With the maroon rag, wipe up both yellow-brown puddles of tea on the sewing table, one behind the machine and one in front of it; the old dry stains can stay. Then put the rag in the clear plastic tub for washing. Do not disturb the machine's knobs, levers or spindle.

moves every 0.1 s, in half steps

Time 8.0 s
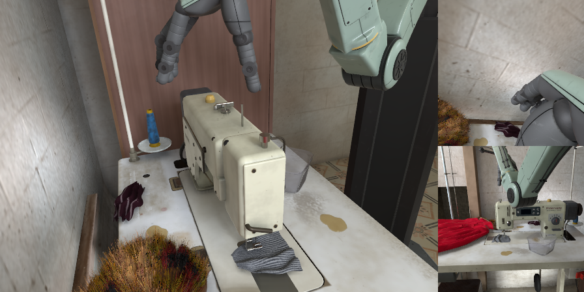C526 R494526362489599493404491525115t519487648i527625649m505626650r484626645e575533404

hold
R486510508500498500500t500503501i500496501m500496500r500496500
R466524521500496502500t500507501i500493501m500493500r500493500
R445538535500494502500t500510501i500491500m500490500r500490500
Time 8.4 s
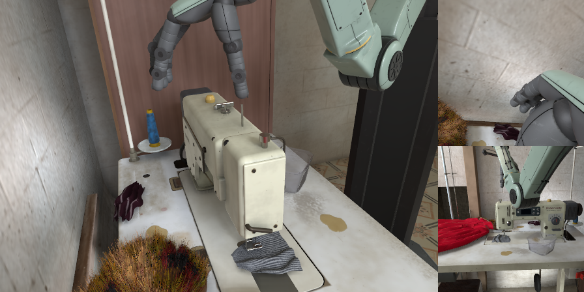C526 R489529365489599493403491523108t520492649i527619650m505620650r484621645e574533406

R432546543502492502500t500511500i500490500m500489500r500490500
R425554548502492502500t500510500i500490500m500489500r500489500
R423556550500490502500t500510500i500490500m500489500r500489500
R425558550500490500500t500511500i500490500m500489500r500489500
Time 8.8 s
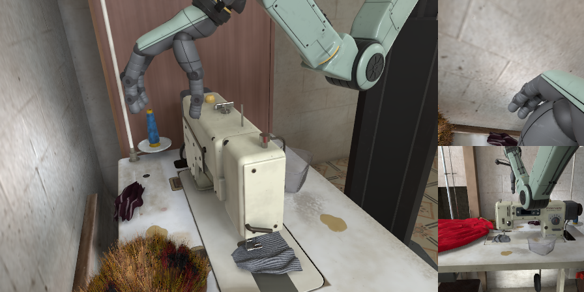C526 R472541375489599494402490516082t520505649i527606650m505606650r484607645e570535415

R427558550502492500500t500511500i500490500m500489500r500489500
R427560550502492498500t500501500i500499500m500499500r500495500
R429562551501492496500t500508500i500495500m500498500r500495500
R430562551501492494500t500499500i500499500m500498500r500499500
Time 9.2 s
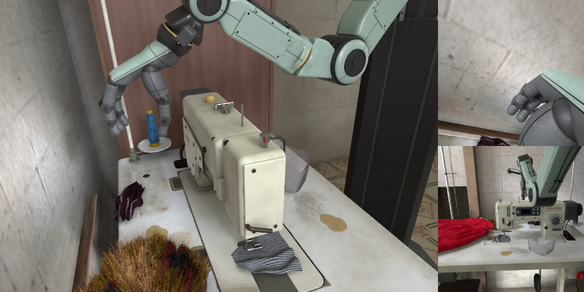C526 R456555387494600495401494509067t520514649i527599650m505601650r484598645e564534422

R432566553504492490500t500503500i500495500m500495500r500497500
R437564550504492489500t500503500m500499500
R444562545502492486500t501516498i500491499m500497499
R453556539502494486500t500501500i500499500m500498500
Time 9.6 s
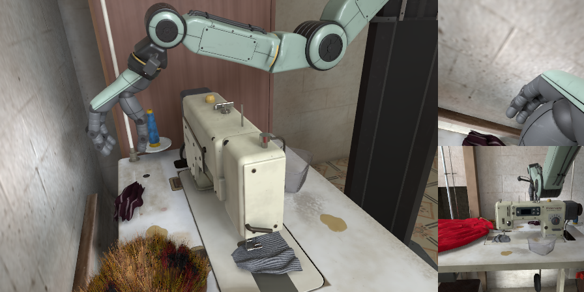C526 R443570397505600497400505503053t520522648i527593650m505597649r484596645e553526427

R462548534502494488500t500498500
R469544529502494488500
R476540522502494488500
R483532515504494490500
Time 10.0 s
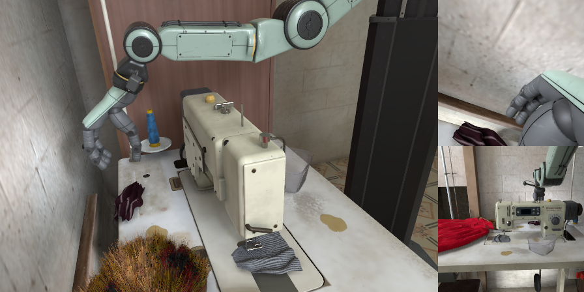C526 R437579403515599499401515498059t520517649i527595650m505595650r484596645e543515430

R490522510503496492500
R497514508
R499506504500500498500
hold
